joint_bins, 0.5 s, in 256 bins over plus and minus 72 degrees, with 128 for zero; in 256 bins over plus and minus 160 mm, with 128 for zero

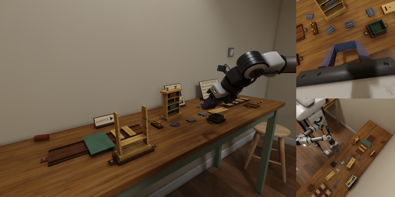R joints 87 101 -77 140 -112 74 70, 678 -104 953, 66 -12 -74, -18 -98 1, 51. Torso joints 553. Base. Camera 324 429 1142, 82 -52 -25, -55 -84 -4

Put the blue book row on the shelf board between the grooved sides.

93 138 125 130 127 141 158 95 128 128 128 128
